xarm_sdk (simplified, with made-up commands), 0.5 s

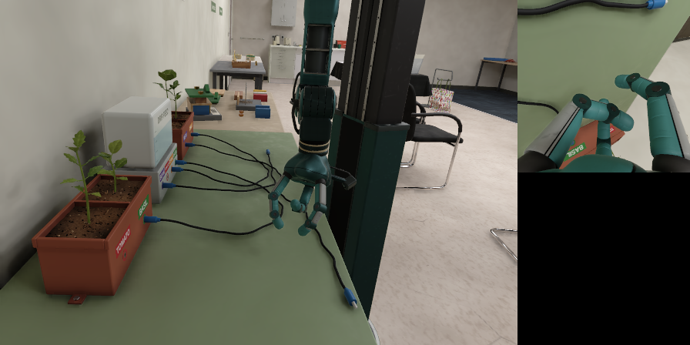R 275 337 74, 41 40 -82, 58 57 58, 39, tips 0 29 107, 23 14 153, -23 13 153. Base. Camera 569 896 434, -33 -87 -37, -94 34 5
arm.set_servo_cartesian([275.4, 336.6, 74.0, 144.9, 0.1, 134.6])
arm.set_gripper_position(224)
arm.move_thumb(0.0, 29.5, 106.6)
arm.move_index(23.5, 13.5, 152.6)
arm.move_middle(-23.3, 13.4, 152.6)
base.move(0.0, 0.0, 0.0)

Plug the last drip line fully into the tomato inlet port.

arm.set_servo_cartesian([227.8, 444.9, 57.5, 148.9, -0.3, 155.8])
arm.set_gripper_position(226)
arm.move_thumb(0.0, 29.4, 106.6)
arm.move_index(23.6, 13.6, 152.6)
arm.move_middle(-23.9, 13.2, 152.4)
